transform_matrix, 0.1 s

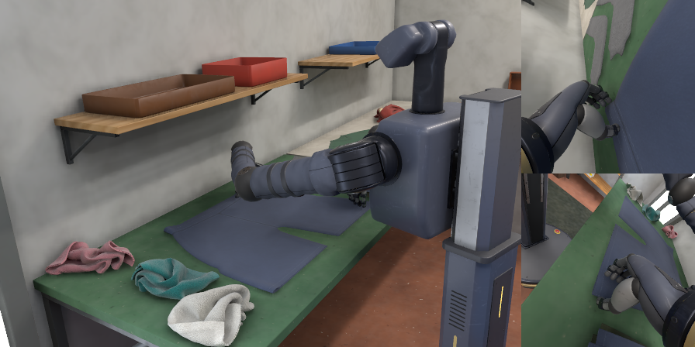R 381 -180 18, 0 0 -100, -22 97 0, 47, tips 15 16 124, 21 78 125, 4 78 125, -12 78 122, -28 81 109. L 753 66 17, 36 19 -91, -47 88 0, 47, tips 15 -16 124, 21 -77 125, 4 -78 125, -12 -79 122, -27 -80 109. Base. Camera -634 1005 647, 76 -56 -32, -61 -79 -5
right matrix: -0.974 -0.224 0.001 0.381 -0.224 0.974 -0.002 -0.180 -0.001 -0.003 -1.000 0.018; gripper: 0.047; thumb: 0.015 0.016 0.124; index: 0.021 0.078 0.125; middle: 0.004 0.078 0.125; ring: -0.012 0.078 0.122; little: -0.028 0.081 0.109
left matrix: -0.805 -0.470 0.362 0.753 -0.429 0.882 0.193 0.066 -0.410 0.000 -0.912 0.017; gripper: 0.047; thumb: 0.015 -0.016 0.124; index: 0.021 -0.077 0.125; middle: 0.004 -0.078 0.125; ring: -0.012 -0.079 0.122; little: -0.027 -0.080 0.109
base: 0.000 0.000 0.000

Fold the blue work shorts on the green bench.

right matrix: -0.974 -0.224 0.001 0.382 -0.224 0.974 -0.003 -0.181 -0.001 -0.003 -1.000 0.015; index: 0.021 0.079 0.125; ring: -0.012 0.079 0.122; little: -0.028 0.080 0.109
left matrix: -0.806 -0.472 0.359 0.753 -0.429 0.882 0.196 0.067 -0.408 0.004 -0.913 0.014
